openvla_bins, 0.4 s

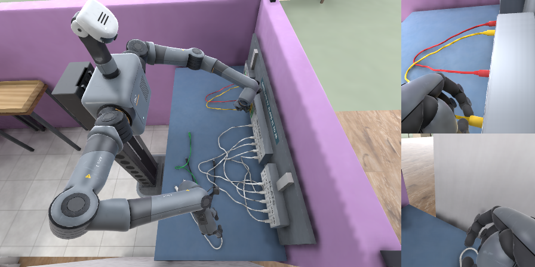R 72 371 757, 44 38 81, 10 88 -47, 6, tips 17 31 108, 25 62 109, 6 44 75, -13 40 66. L 286 -149 1162, 46 53 71, 54 47 -70, 0, tips 12 -41 106, 25 -54 111, 6 -45 65, -13 -42 58. Base. Camera 984, -4 -53 -85

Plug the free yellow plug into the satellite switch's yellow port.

128 127 128 128 128 128 15 128 128 128 128 128 128 128 128 128 128 128 128 119 126 130 128 128 128 0 128 127 128 128 128 128 128 128 127 128 128 127 128 128 127
